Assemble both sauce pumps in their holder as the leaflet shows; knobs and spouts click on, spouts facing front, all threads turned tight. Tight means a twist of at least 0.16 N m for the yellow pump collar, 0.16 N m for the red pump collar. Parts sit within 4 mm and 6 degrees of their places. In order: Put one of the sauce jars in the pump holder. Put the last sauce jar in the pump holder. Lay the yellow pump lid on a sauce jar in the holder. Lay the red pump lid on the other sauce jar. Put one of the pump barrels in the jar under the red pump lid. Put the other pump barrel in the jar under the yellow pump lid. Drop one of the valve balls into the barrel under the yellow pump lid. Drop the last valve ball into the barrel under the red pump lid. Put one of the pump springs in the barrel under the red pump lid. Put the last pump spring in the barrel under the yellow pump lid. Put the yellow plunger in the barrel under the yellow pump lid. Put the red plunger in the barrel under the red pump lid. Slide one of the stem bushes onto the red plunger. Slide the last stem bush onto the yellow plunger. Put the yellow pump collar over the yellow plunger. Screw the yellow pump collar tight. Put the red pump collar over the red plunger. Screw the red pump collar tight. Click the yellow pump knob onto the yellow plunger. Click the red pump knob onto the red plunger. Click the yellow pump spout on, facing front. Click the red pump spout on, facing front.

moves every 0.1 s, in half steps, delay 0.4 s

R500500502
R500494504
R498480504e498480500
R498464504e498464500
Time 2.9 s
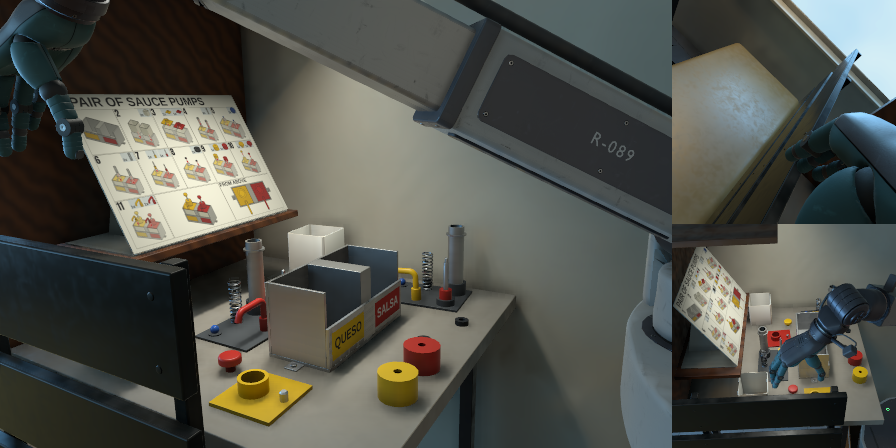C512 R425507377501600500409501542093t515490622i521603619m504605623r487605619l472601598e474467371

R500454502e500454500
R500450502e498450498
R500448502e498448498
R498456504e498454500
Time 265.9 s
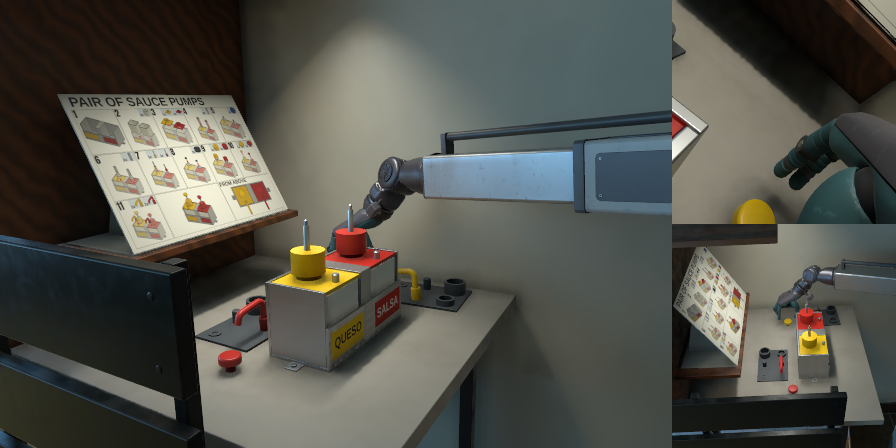C512 R506585517501600500415501553056t515511622i524583623m506582623r491531578l482532570e545531485

R500506500t500501500i500499500m501500500r500500499l500500501
Rt500506500i500497500m500497500r500500499l500500501
Rt500496501i501502500m500504501r500500501
hold
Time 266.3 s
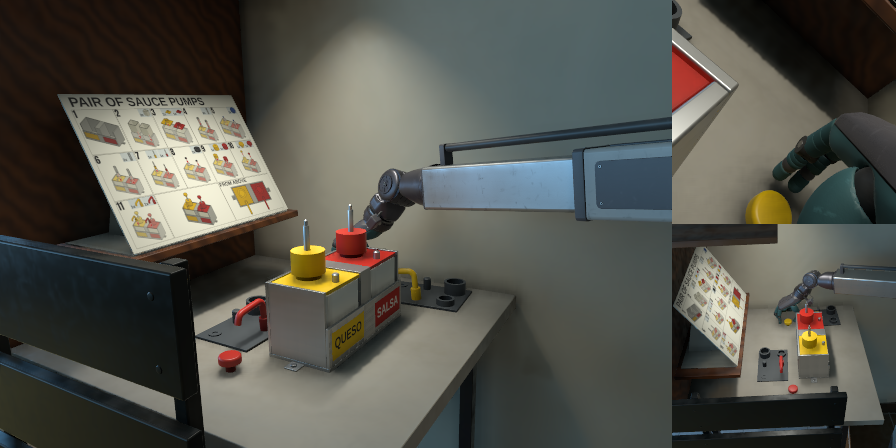C512 R506590517501600500415501553051t515514622i524581623m506580623r491531578l482532570e545536485

Rt500498500i500498500m500499500
Rt500503500i500496500m500494500
Rt500506500r500500499
Ri500495500m500495500
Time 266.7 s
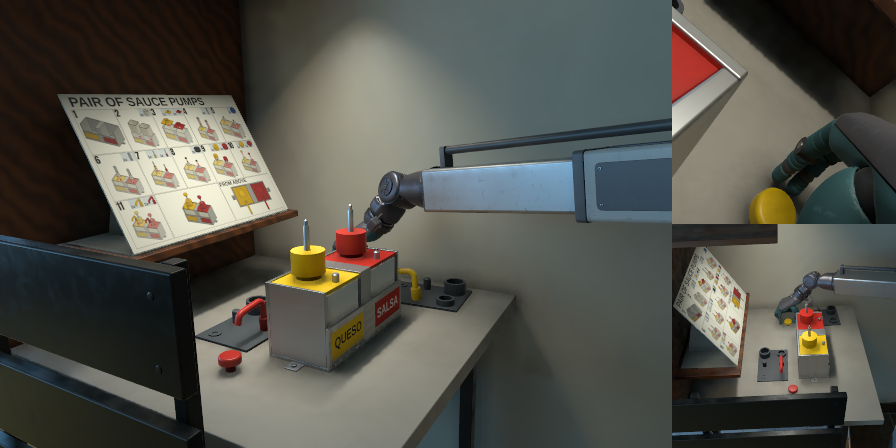C512 R506591517500600500415501553047t515517622i524579623m506579623r491531579l482532570e545537485

Rt500504500i500493500m500495500
Rt500504500i500493500m500494500
Rt500504500i500493500m500495500
Rt499500500i500497500m500494500
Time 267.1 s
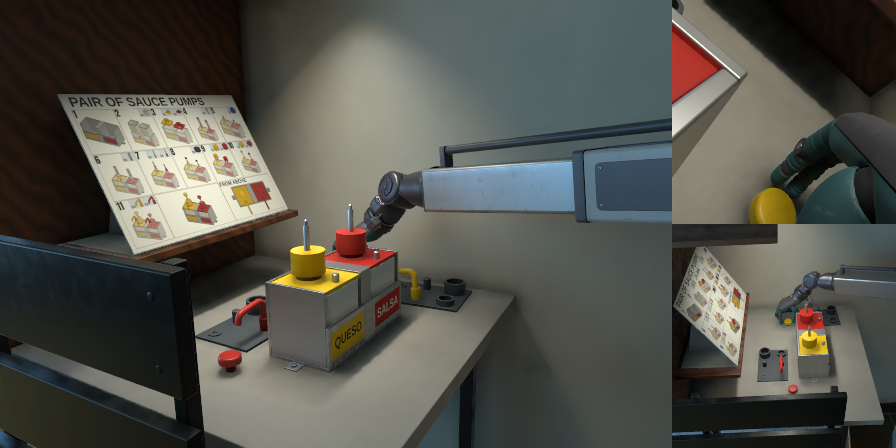C512 R506591517500600500415501553037t515521622i524575623m506573623r491531578l482532570e545537485

Rt500503499i500496499m500498499
Rt501510497i499494499m500497498r500500497l501500499
Rt502517495i499493498m500495497r500499496l501499496
Rt502518495i499491498m500493498r500499496l502499496
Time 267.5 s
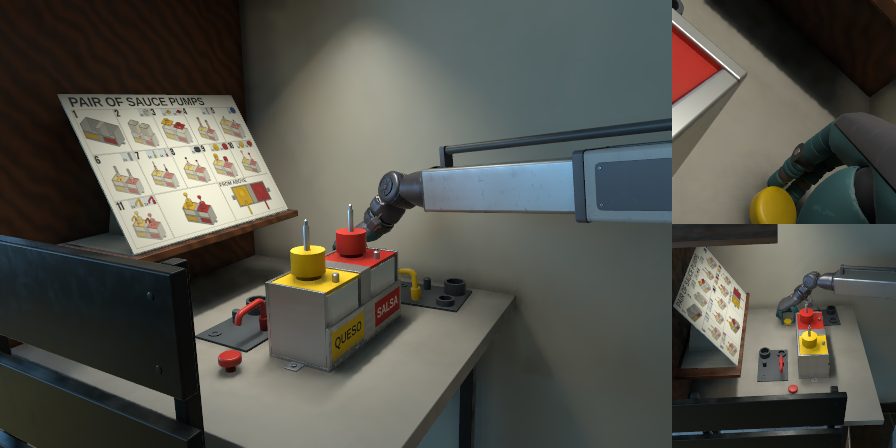C512 R506591517500600500415501553030t515522623i524568624m506567623r491531578l482532570e545537485

R498498500r500499496l502499496
R498482500r500499496l502500496
R500460498r500499496l501499496
R500428496i498490498r500499496l501499496
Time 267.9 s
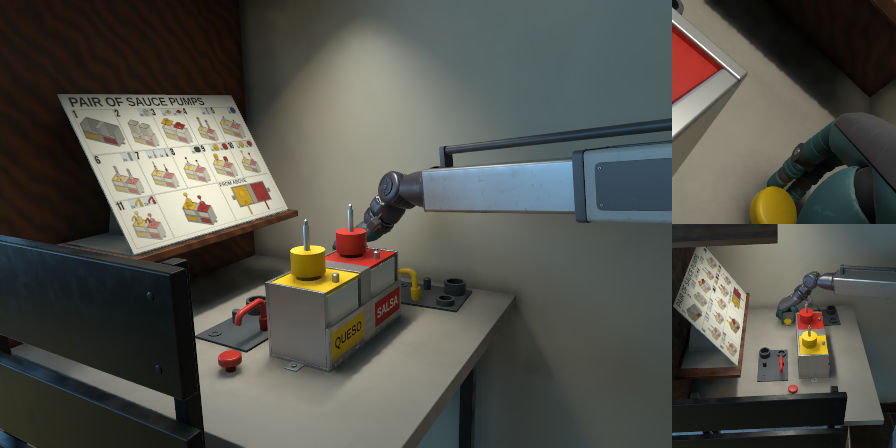C512 R506591517500600500415501553028t515524622i524568623m506567622r492530575l483531567e545537485

R495398492r500499496l500499496
R486386481
R476386464r500499496l500501498
R464400442
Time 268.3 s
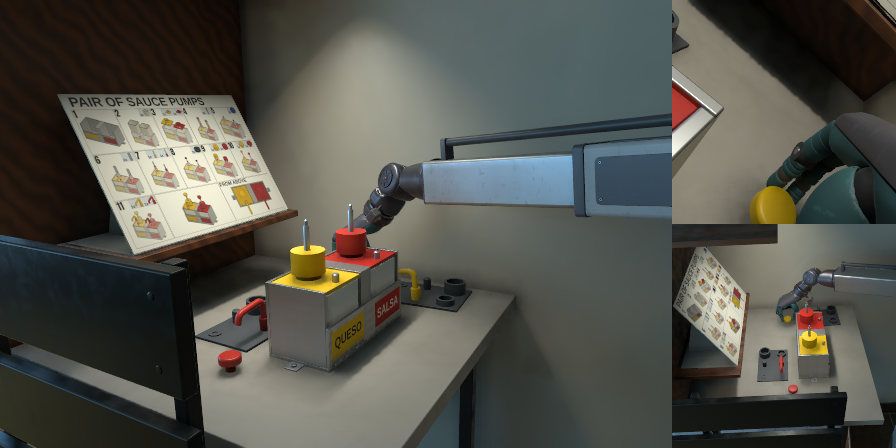C512 R506582517500600500415500553028t515524622i524568623m507567623r492529571l484530562e545529484

R452418423r500500496l500501499
R448434407
R451446397
R458450390500500502500r500500497
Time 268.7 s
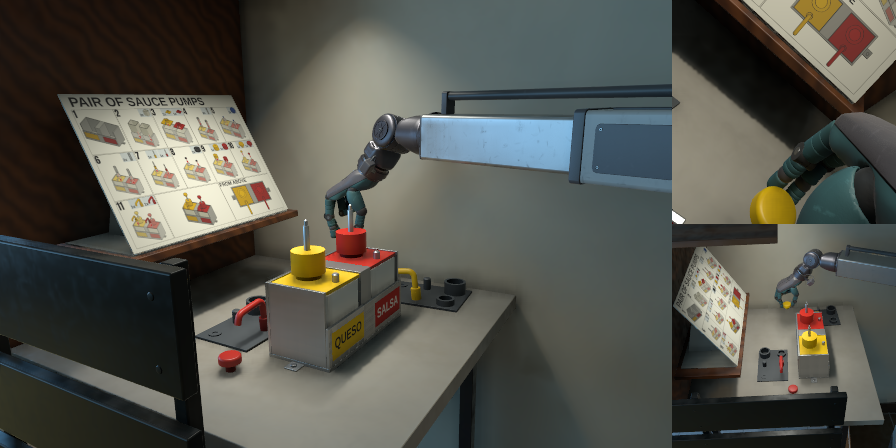C512 R501558509501600500415500553028t515524622i524568623m506567623r492528568l484530558e541508477

R470454387
R480456384
R488458383
R492460386
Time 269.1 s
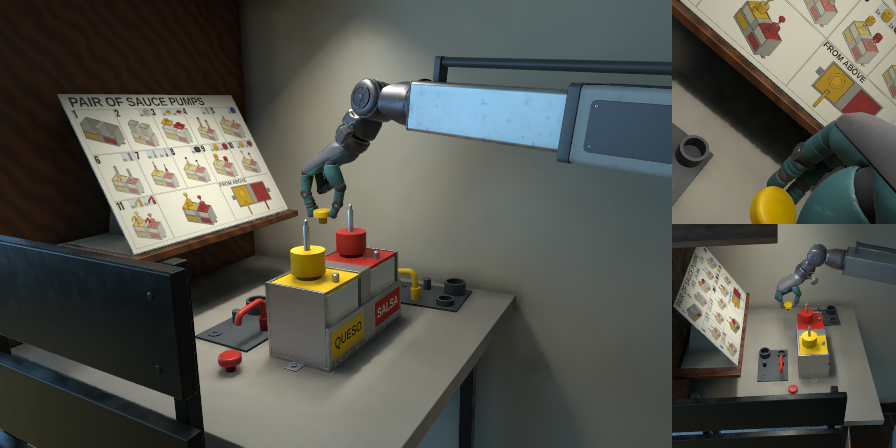C512 R490545487500600501415500553028t515524622i524568623m506567623r492528566l483531557e533497457

R493464396
R494480426
R496494458
R498502482
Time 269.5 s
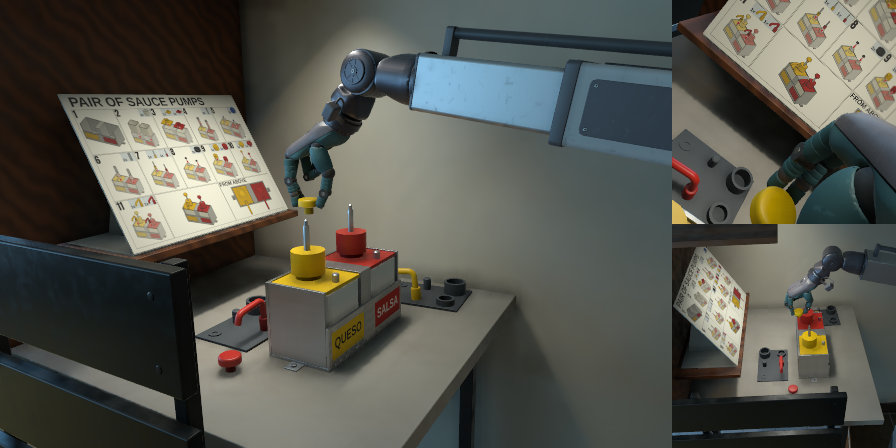C512 R487535461500600501416499554028t515524622i524568623m506567623r492528565l483531557e532489434

R500502498
hold
hold
hold
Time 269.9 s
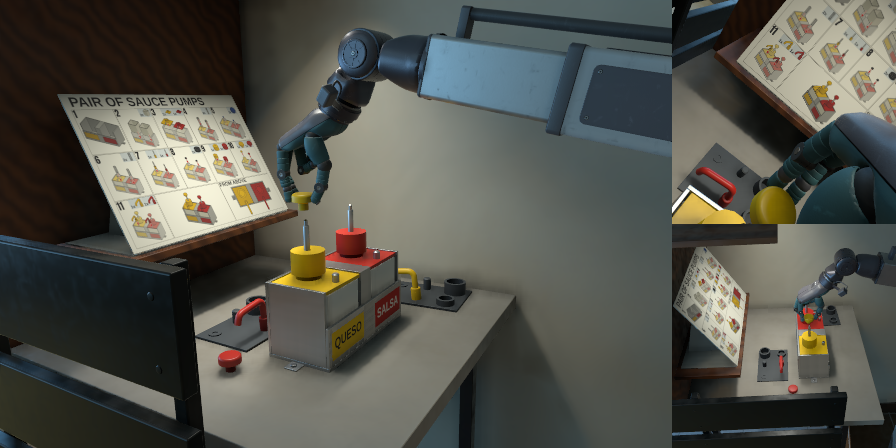C512 R486533450500600501415500553028t515524622i524568623m506567623r492528565l483531557e532487423

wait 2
R500504502
R500506502
R502508502
R502508502
R502510502
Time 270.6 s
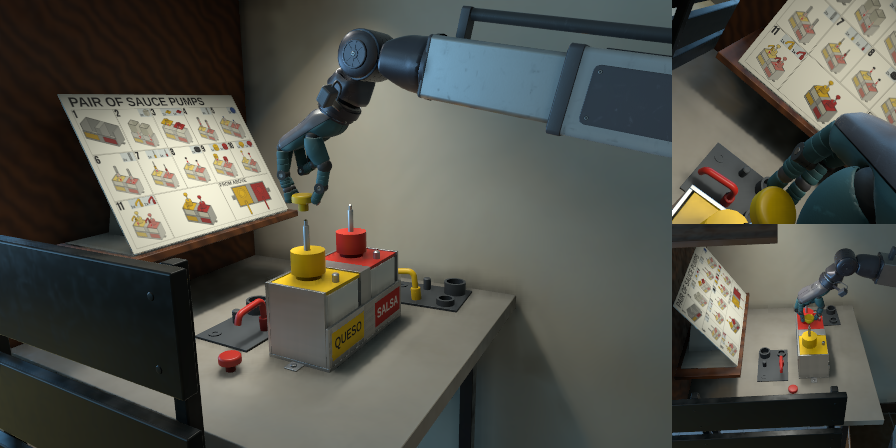C512 R486533450500600500415500553028t515524622i524568623m506567623r492528565l483531557e532487424

R500510502
R500510502
R500510502
R500510502
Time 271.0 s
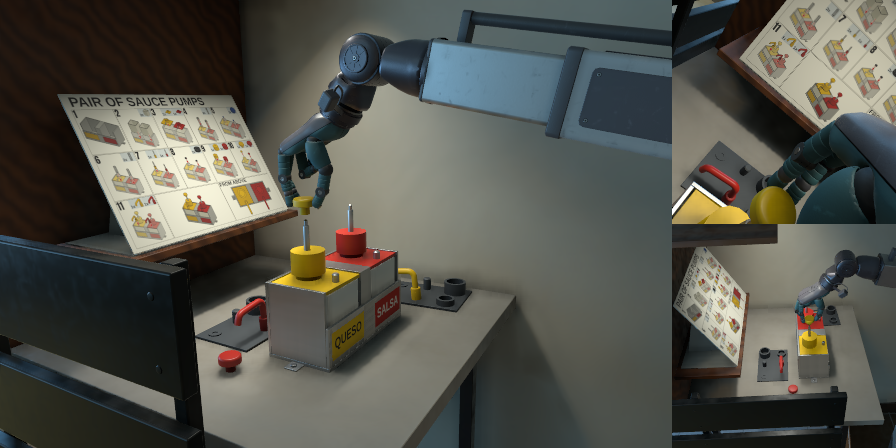C512 R486535450500600500415500553028t515524622i524568623m506567623r492528565l483531557e532489424

R498510502
R498512500
R500510500
R500506502
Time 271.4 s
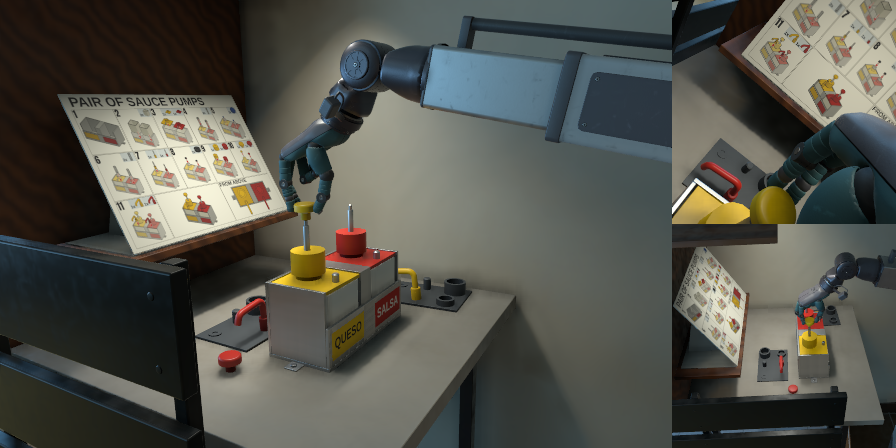C512 R487537450500600500415500553028t515524622i524568623m506567623r492528565l483531557e532491424

R498500502
hold
hold
hold
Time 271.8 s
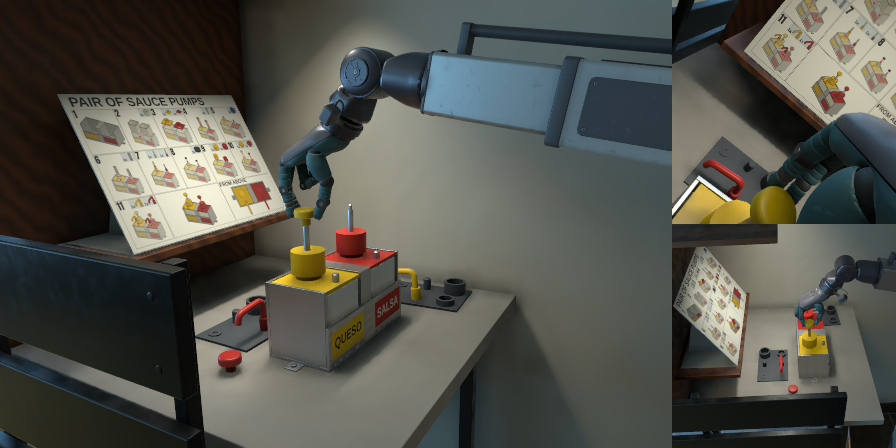C512 R487539450500600500415500553028t515524622i524568623m506567623r492528565l483531557e532492424

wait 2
Rt501510498i499494499m500496498
R500500502500502500500t500502500i500499500m500499500r500500499l501500500
Rt500499500i500501500m500501500r500500501l500500499
R500500500500502500500r499500500l500500501
R500500500500502500500t500499500i500501500m500501500r500500499l500500501
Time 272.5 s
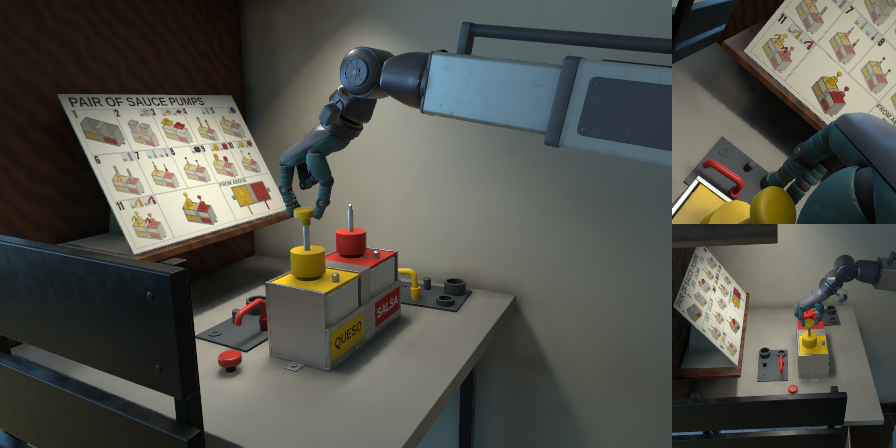C512 R487539450500600500415500553028t515524622i524568623m507567623r492528565l483531557e532492424

R500498502i500501500m500501500r500500499
R500484502t500496500i500504500m500504500
R502470498500498500500t500494500i500508500m500509500r500501504l500500502
R516474480500496500500t500495500r500501506l500500509
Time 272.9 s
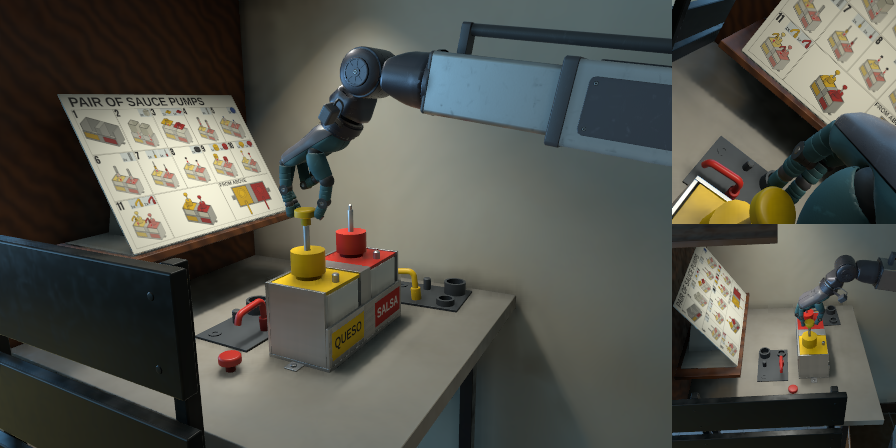C512 R487538450500600500416500555032t515522622i524570623m507568623r492528565l483531557e532492423

R530488463t500498500l500500506
R525504471r499502506l500501509
R511514489t500501500r499502505
R500518498r499502504l500501505
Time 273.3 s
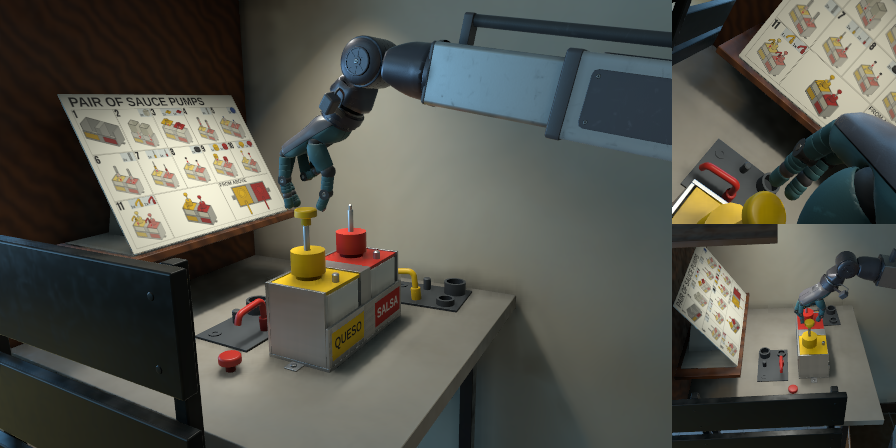C512 R487534449500600500416500554042t515518622i524575623m507575623r492529567l483531558e533489423

R498518500498500498500r500501503
R498522502l500501502
R498524502l500501502
Rm500502502l500501502
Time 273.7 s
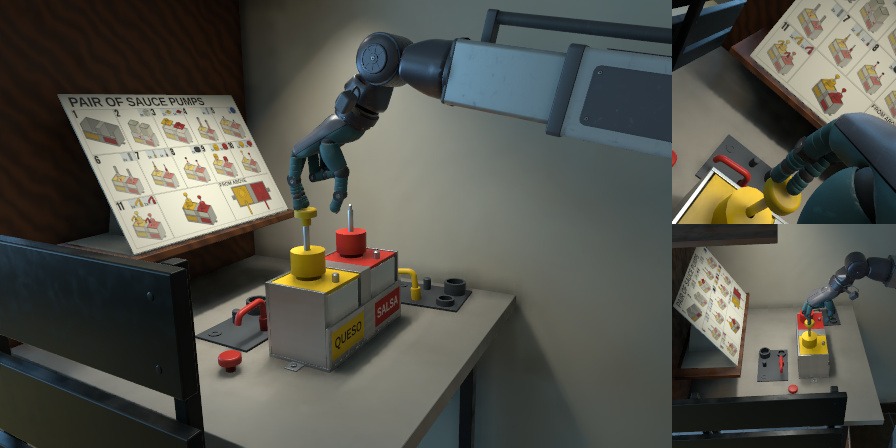C512 R492535444499600501415499553045t515518622i524578623m506577622r491531576l482531568e538490418

Ri499499500
Rm500502503
hold
Rt500499499i499500499m500504503
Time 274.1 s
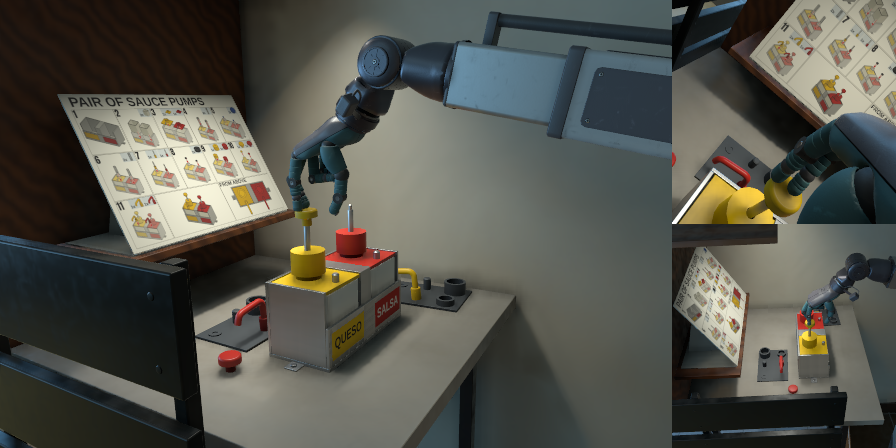C512 R492535444498600502416498553044t515518622i524578623m506576621r491532578l482532570e538491418

R500506502t500499499m500505503
R500488502t500499500
R498454502i501501500m500504502
R494424499m501500500
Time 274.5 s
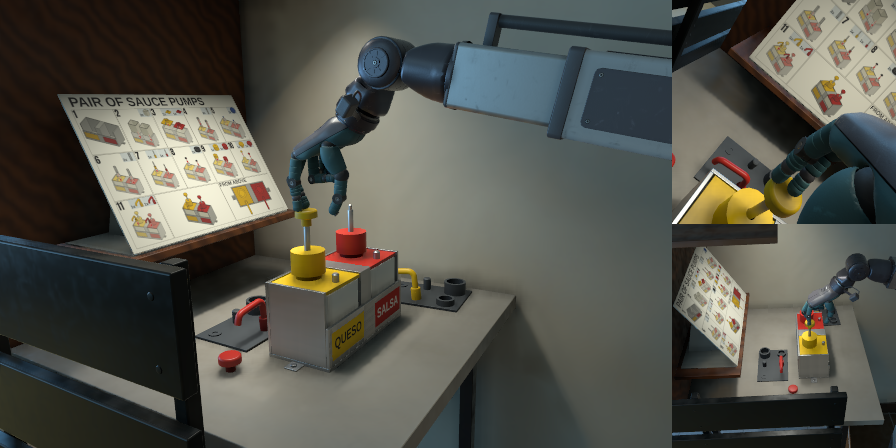C512 R492535444498600502416497553044t515518622i523578623m506576622r491532578l482532570e538491418

R471440491m500498499
R448478485
R440536484
R444584484
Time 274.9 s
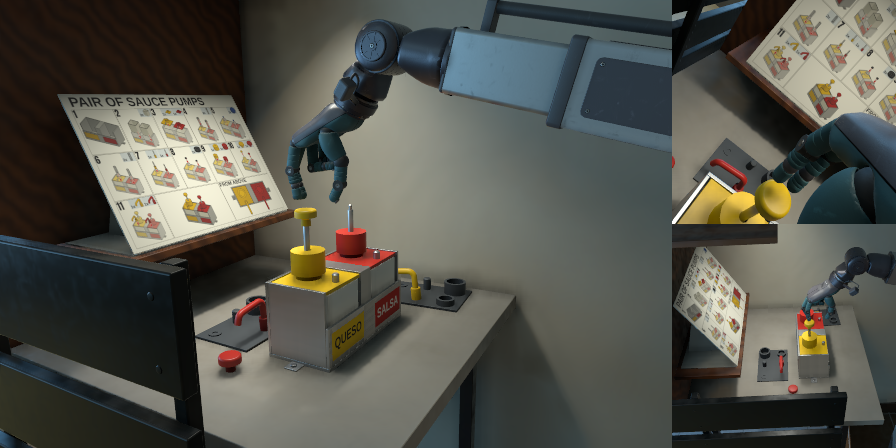C512 R492528444500600500416500553048t515517622i524578622m506581624r491532578l482532570e537486418

R446604484
R448606483
R450604485500500502500
R448606485
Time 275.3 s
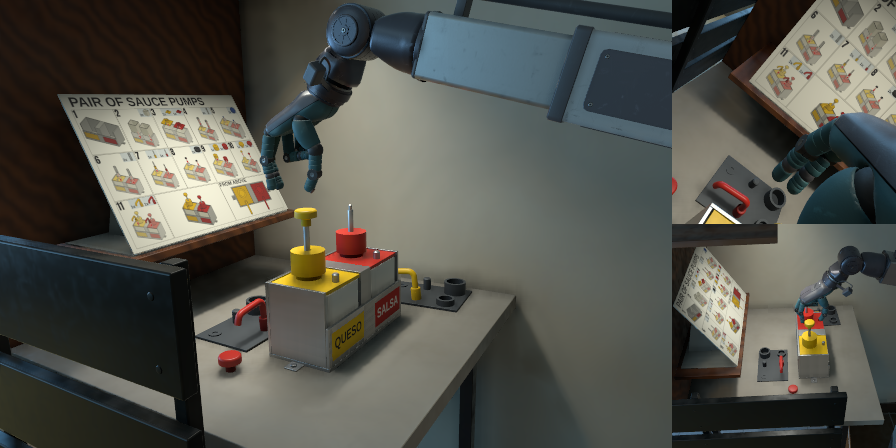C512 R481529441501600500415501553047t515517622i524579622m506579623r491532578l482532570e528482417

R448606483
R450604483
R452600485
R459590488
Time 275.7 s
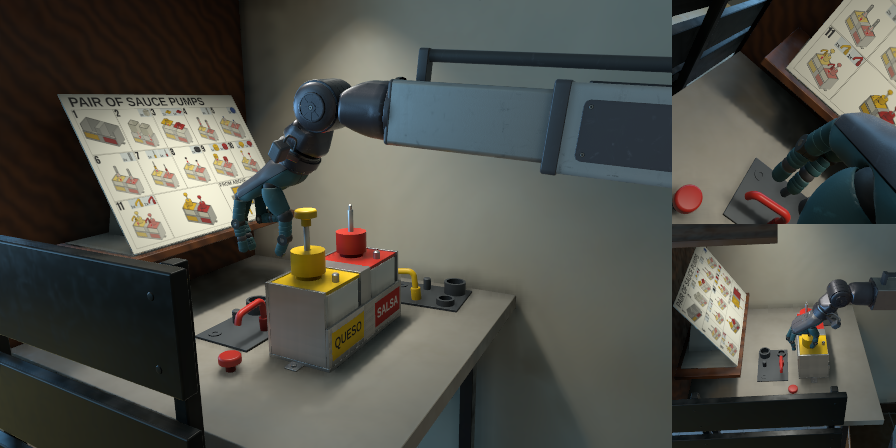C512 R470552437501600500415501553047t515517622i524579622m506579623r491532578l482532570e518501414

R473566493
R490542497
R498518500
R500506500
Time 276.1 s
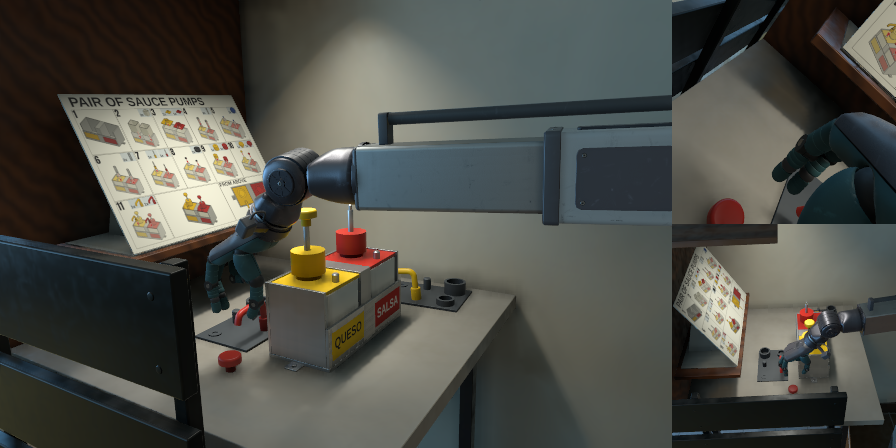C512 R459575433501600500416501554047t515517622i524579622m506579623r491532578l482532570e508520411

hold
hold
hold
hold
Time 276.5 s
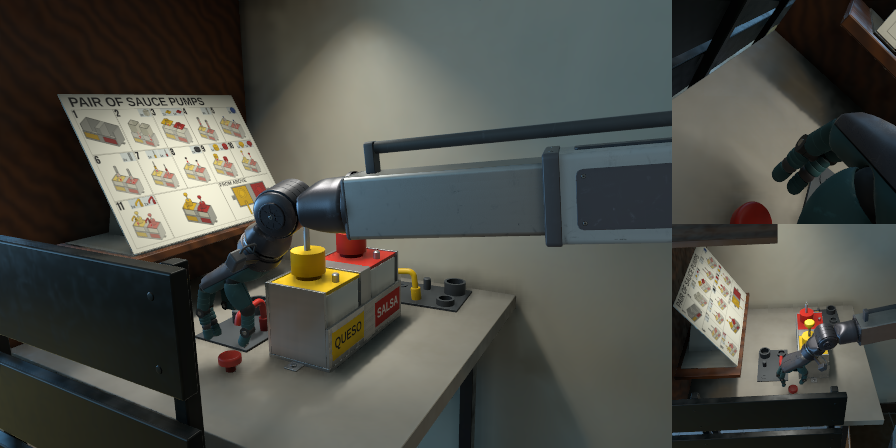C512 R456582433500600500416500554047t515517622i524579622m506579623r491532578l482532570e504529410

hold
R500500504
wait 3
R500516500
R502532500500498500500
R500538502
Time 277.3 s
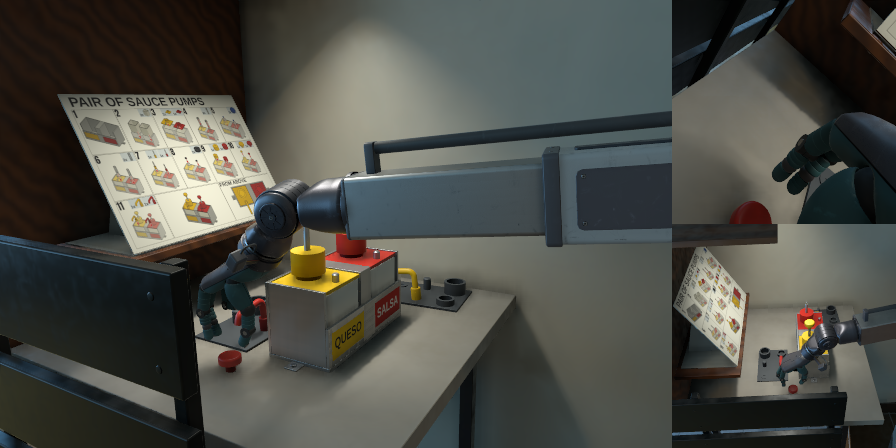C512 R456582433500600500416500554047t515517622i524579622m506579623r491532578l482532570e505529411

R500536502
R500522502
R500506502
hold
hold
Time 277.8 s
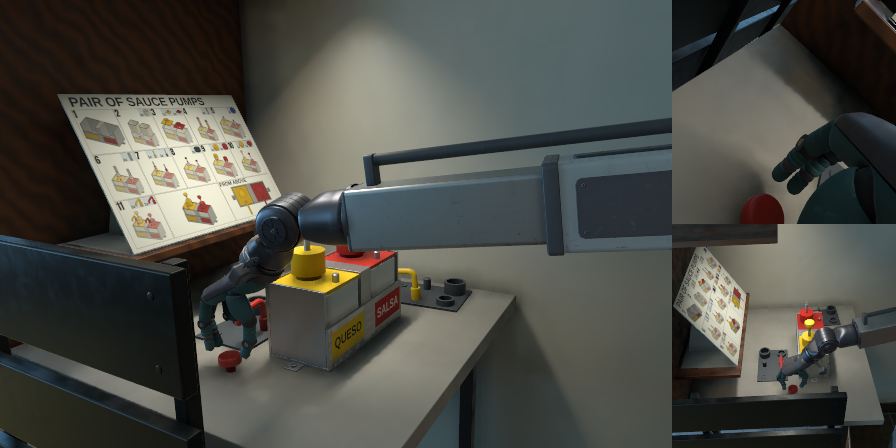C512 R457589433500600500415500553047t515517622i524579622m506579623r491532578l482532570e505536411

Rt500502500i500497500m500495499
Rt500504500i500495500m500494499
Rm500494500
Ri500496500m500495500
Rt500503500m500495500
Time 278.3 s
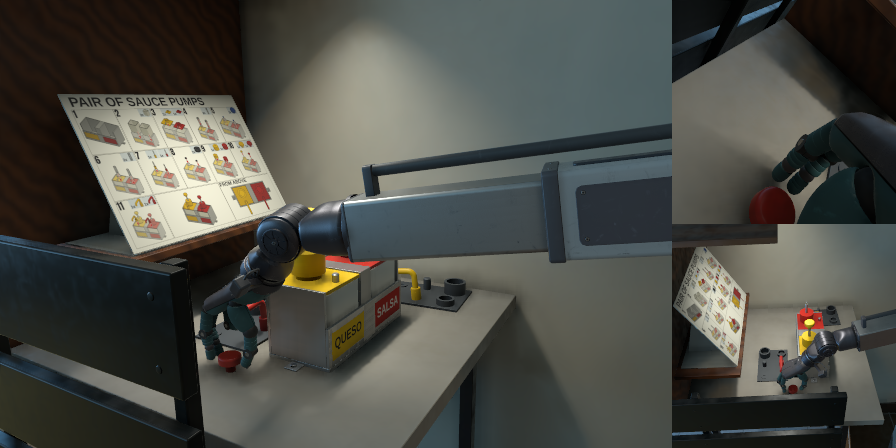C512 R457591433500600500415500553047t515517622i524579622m506579623r491532578l482532570e505536411

Rt500504500i500497501m500495500
Rt500504500m500495500
Rt500505500i500496500m500495500
Rt499500500i500494500m501500500
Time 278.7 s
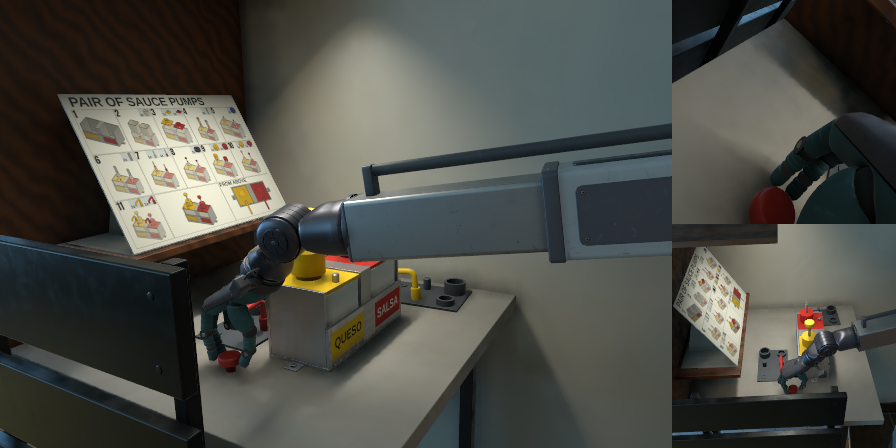C512 R457591433500600500415500553037t515520622i524574622m506572623r491532578l482532570e505536411

Ri500492500m500501500
Rt500503499i500498499m500498499
Rt502511497i499498499m500494498r500499498l500500499
Rt502516496i499496499m500493498r500499496l501499496
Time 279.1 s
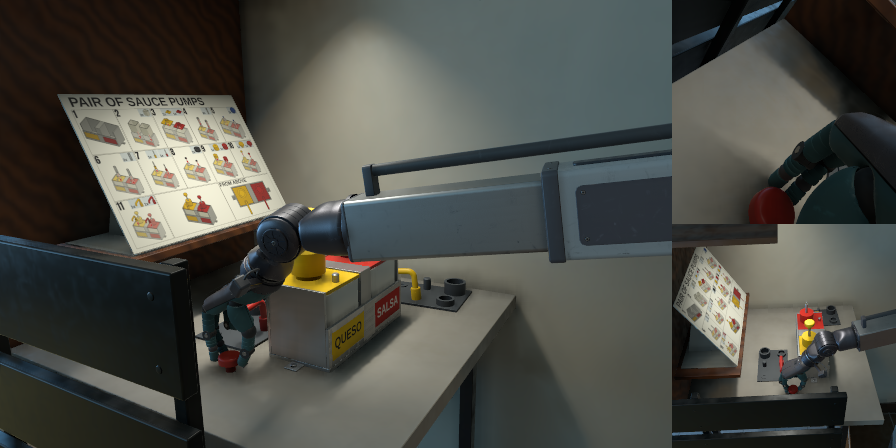C512 R457591433500600500415500553030t515523622i524570623m506567623r491532578l482532570e505536411

Rt502512498m500495499l502499496
R500492500t501512497i499494498m499494498r500499496l502500496
R500478500m499493498r500499496l502500496
R500452502t501512497i499493499r500499496l501499496
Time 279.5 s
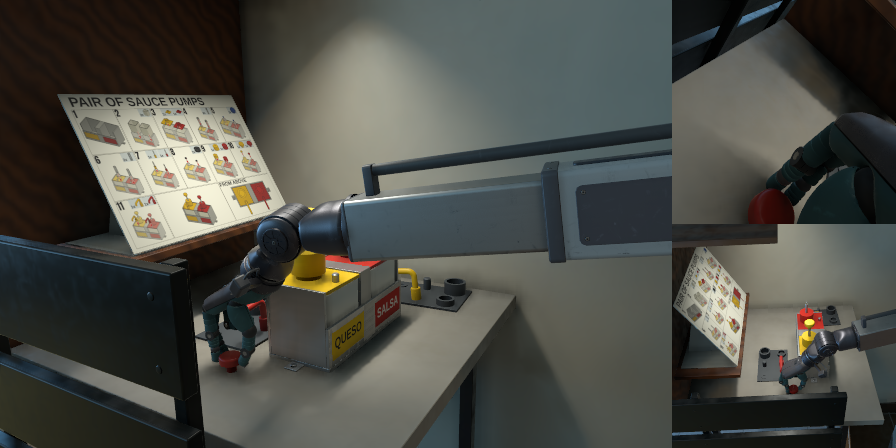C512 R457591433500600500415500553029t515523622i524567623m506566623r491532578l482532570e505536411

R500420502t501513497r500499496l500499496
R500398504r500499496l500499496
R503388508r500499496
R510384519t501515496i499492498m500492497r500499496l501500497
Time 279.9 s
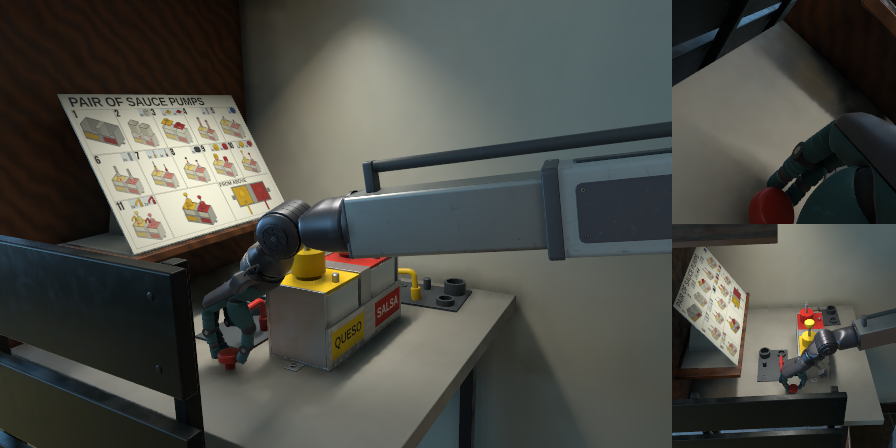C512 R457587433500600500415500553028t515524622i524568623m506566623r492530573l484532564e505532411

R518388534t502517495r500499496
R526400552r500500496
R535412569m500492497
R545426580r500500497
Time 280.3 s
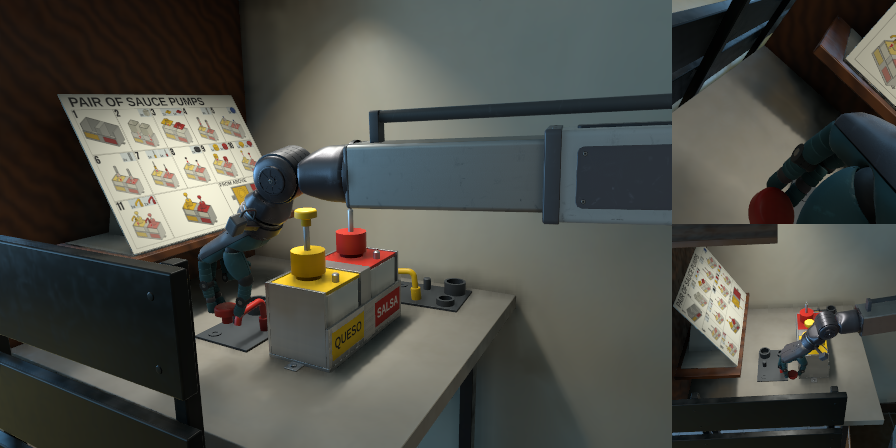C512 R457564434500600500415500553027t515524622i524568623m506566623r492529569l483530559e506511412

R553436587
R561444584
R569446579
R578446572
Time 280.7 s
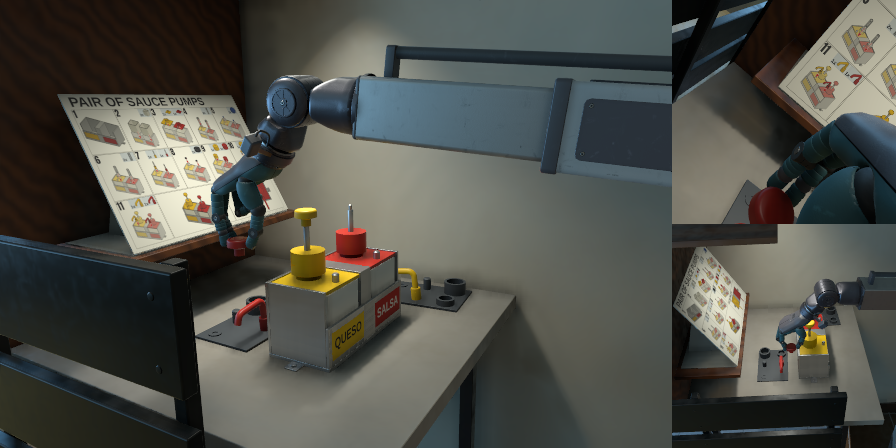C512 R463545444500600500415500553027t515524622i524568623m506566623r492528566l484531557e510498420

R585448565500502498500
R589454559
R592462555
R581494548
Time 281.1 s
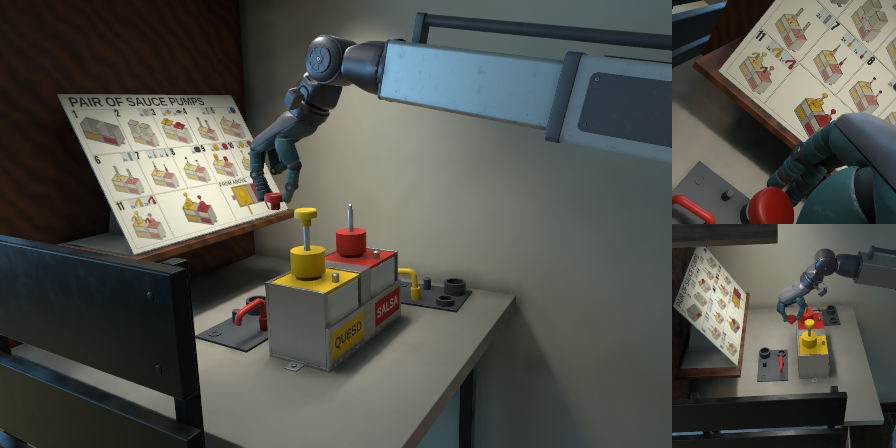C512 R476532462500600500415500553027t516524622i524568623m506566623r492528565l484531557e522486435

R560536536
R537558522
R513552511
R502532504t501516496
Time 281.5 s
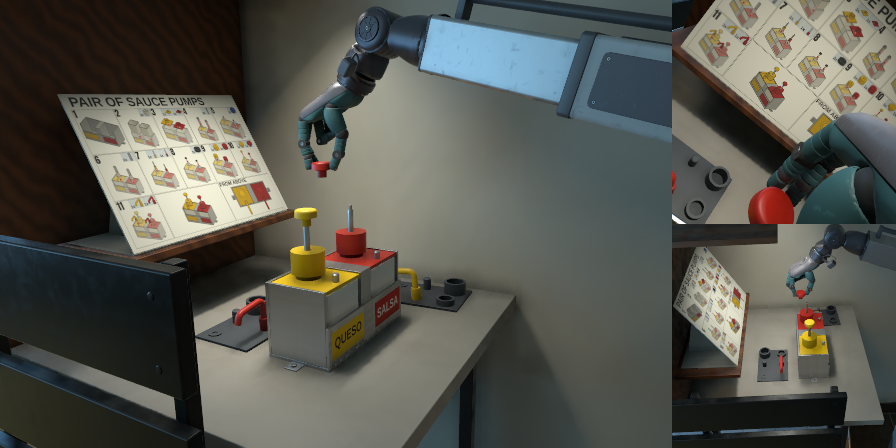C512 R498521476500600500415500553027t516524622i524568623m506566623r492528565l484531557e542478448

hold
hold
R498500500
hold
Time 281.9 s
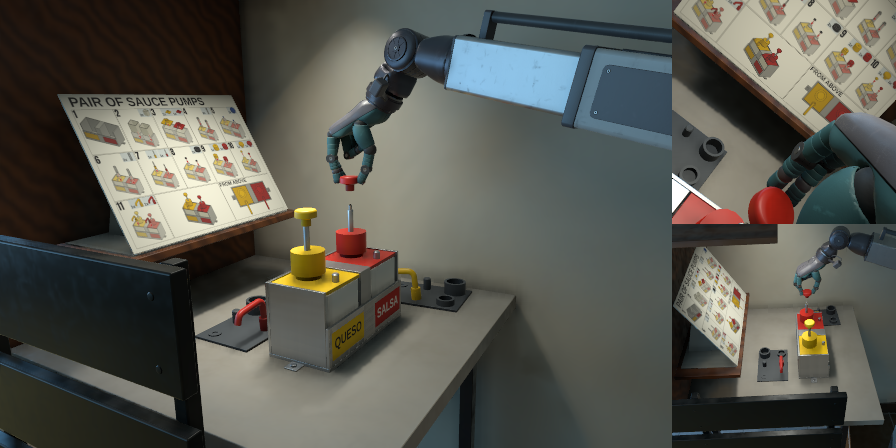C512 R505532480500600499415500553027t516524622i524568623m506566623r492528565l484531557e547487450

hold
hold
R498500500
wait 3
R500502500
R500504500
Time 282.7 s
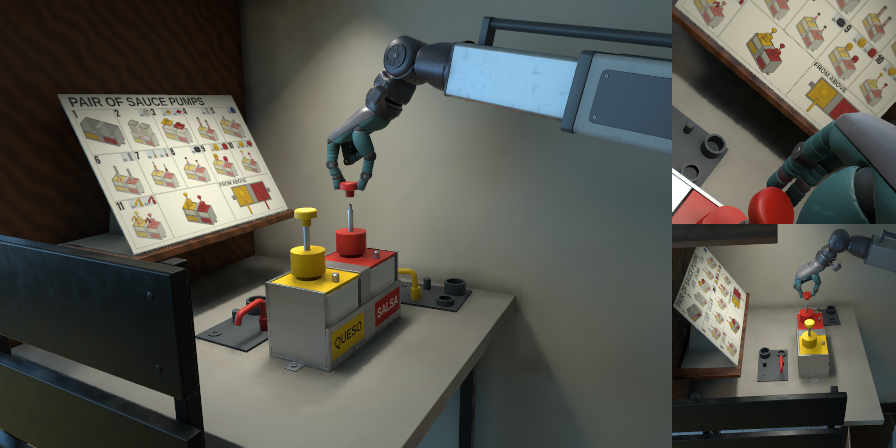C512 R505532480500600500415500553027t515524622i524567623m506566623r492528565l484531557e547487450

R498508502
R498510504
R500510504
R500510502
R500510502
R498512502
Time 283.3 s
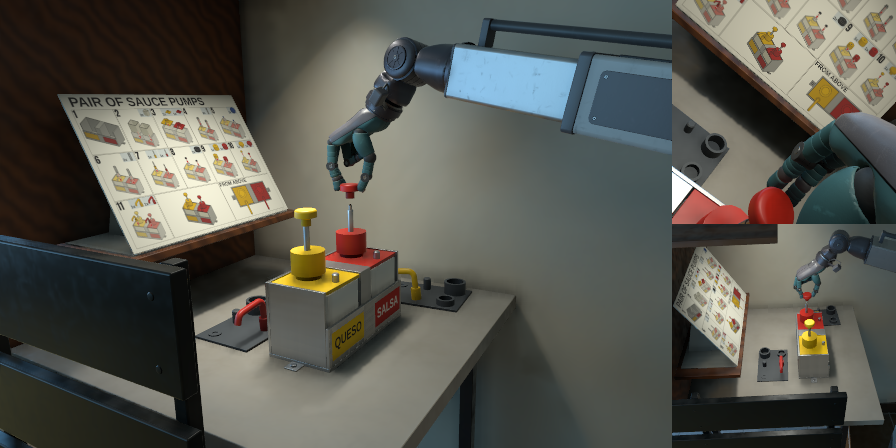C512 R505534480500600500415500553027t515524622i524567623m506566623r492528565l484531557e547488450

R498512500
R498512500
R500510500
R500508500
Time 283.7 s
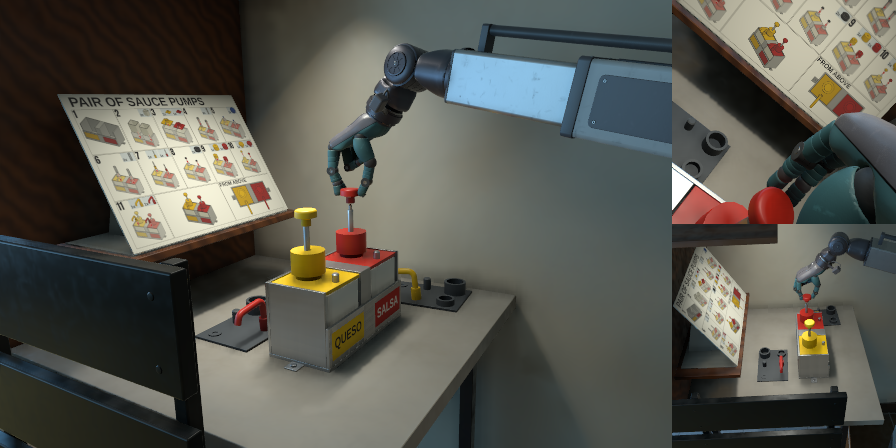C512 R505535480500600500415500553027t515524622i524567623m506566623r492528565l484531557e547489450

R498506502
R498500502
hold
hold
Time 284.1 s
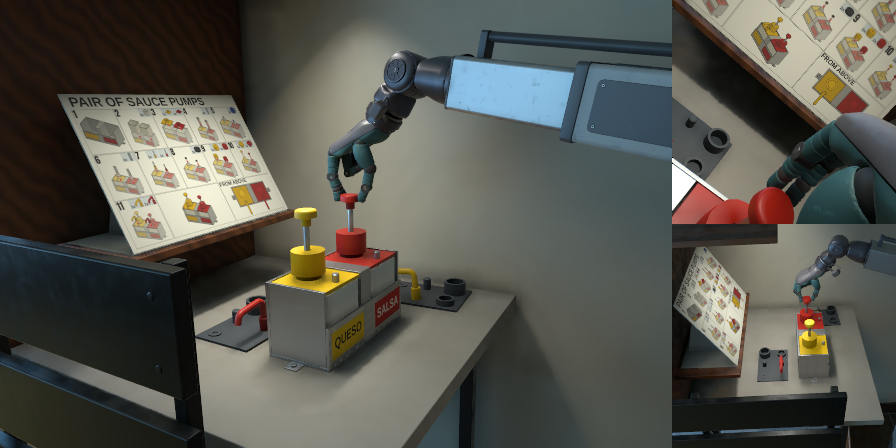C512 R505538480500600500415500553027t515524622i524567623m506566623r492528565l484531557e547492450

hold
hold
hold
Rt500510497i499495499m500495498
